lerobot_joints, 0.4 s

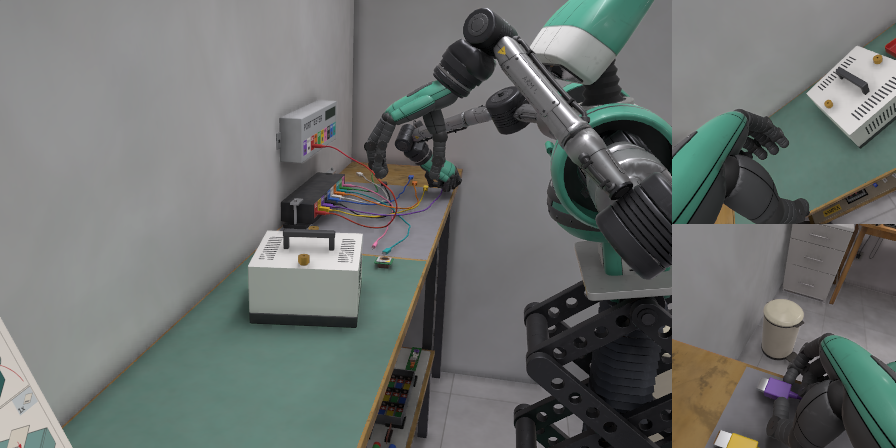R joints 103 61 -125 44 -97 98 -6, 396 -704 12, -1 -45 -89, -100 5 -1, 7, tips 18 32 106, 18 62 108, 7 44 66, -10 42 59, -22 41 54. L joints -31 85 87 131 95 -97 36, 373 331 308, 0 0 -100, -100 0 0, 61, tips 15 -9 125, 21 -85 126, 4 -85 125, -12 -86 122, -27 -87 110. Torso joints 188. Base. Camera 247 1326 538, 22 -93 -30, -97 -23 1
{"right_j1.pos": 103.2, "right_j2.pos": 61.5, "right_j3.pos": -124.7, "right_j4.pos": 44.5, "right_j5.pos": -97.5, "right_j6.pos": 98.2, "right_j7.pos": -6.3, "right_grip.pos": 7, "right_thumb_x.pos": 17.9, "right_thumb_y.pos": 31.5, "right_thumb_z.pos": 106.0, "right_index_x.pos": 17.8, "right_index_y.pos": 61.7, "right_index_z.pos": 108.0, "right_middle_x.pos": 6.7, "right_middle_y.pos": 44.4, "right_middle_z.pos": 66.5, "right_ring_x.pos": -9.7, "right_ring_y.pos": 42.1, "right_ring_z.pos": 59.1, "right_little_x.pos": -21.6, "right_little_y.pos": 41.0, "right_little_z.pos": 53.7, "left_j1.pos": -30.7, "left_j2.pos": 84.8, "left_j3.pos": 86.9, "left_j4.pos": 131.0, "left_j5.pos": 94.5, "left_j6.pos": -96.7, "left_j7.pos": 36.1, "left_grip.pos": 63, "left_thumb_x.pos": 15.3, "left_thumb_y.pos": -9.2, "left_thumb_z.pos": 124.5, "left_index_x.pos": 20.9, "left_index_y.pos": -85.0, "left_index_z.pos": 125.6, "left_middle_x.pos": 4.1, "left_middle_y.pos": -84.7, "left_middle_z.pos": 125.3, "left_ring_x.pos": -12.4, "left_ring_y.pos": -85.6, "left_ring_z.pos": 121.6, "left_little_x.pos": -27.1, "left_little_y.pos": -87.1, "left_little_z.pos": 109.5, "t1.pos": 188.1, "forward.pos": 0.0, "left.pos": 0.0, "turn_left.pos": 0.0}

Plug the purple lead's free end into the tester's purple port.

{"right_j1.pos": 104.3, "right_j2.pos": 61.9, "right_j3.pos": -124.7, "right_j4.pos": 45.2, "right_j5.pos": -98.1, "right_j6.pos": 99.0, "right_j7.pos": -6.3, "right_grip.pos": 4, "right_thumb_x.pos": 17.8, "right_thumb_y.pos": 32.5, "right_thumb_z.pos": 105.1, "right_index_x.pos": 18.2, "right_index_y.pos": 58.6, "right_index_z.pos": 106.7, "right_middle_x.pos": 6.7, "right_middle_y.pos": 44.3, "right_middle_z.pos": 66.2, "right_ring_x.pos": -9.7, "right_ring_y.pos": 42.1, "right_ring_z.pos": 59.1, "right_little_x.pos": -21.0, "right_little_y.pos": 41.0, "right_little_z.pos": 53.0, "left_j1.pos": -30.7, "left_j2.pos": 84.8, "left_j3.pos": 86.9, "left_j4.pos": 131.0, "left_j5.pos": 94.5, "left_j6.pos": -96.6, "left_j7.pos": 36.1, "left_grip.pos": 63, "left_thumb_x.pos": 15.4, "left_thumb_y.pos": -8.9, "left_thumb_z.pos": 124.5, "left_index_x.pos": 20.9, "left_index_y.pos": -84.4, "left_index_z.pos": 125.6, "left_middle_x.pos": 4.1, "left_middle_y.pos": -84.4, "left_middle_z.pos": 125.3, "left_ring_x.pos": -12.4, "left_ring_y.pos": -85.8, "left_ring_z.pos": 121.6, "left_little_x.pos": -27.0, "left_little_y.pos": -87.2, "left_little_z.pos": 109.5, "t1.pos": 188.1, "forward.pos": 0.0, "left.pos": 0.0, "turn_left.pos": 0.0}
